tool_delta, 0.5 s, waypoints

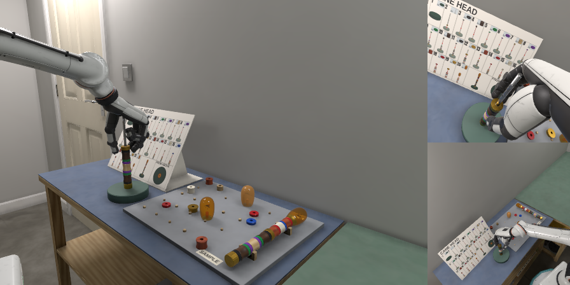R -298 252 968, -18 97 16, 71 2 70, 40, tips 21 36 177, 34 97 178, 9 97 178, -14 57 94, -30 55 85. Base. Camera 429, 0 24 97, 100 0 0

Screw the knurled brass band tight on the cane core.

R499503499516501437499t500500500i500500500r500500500l500500500 B500500500
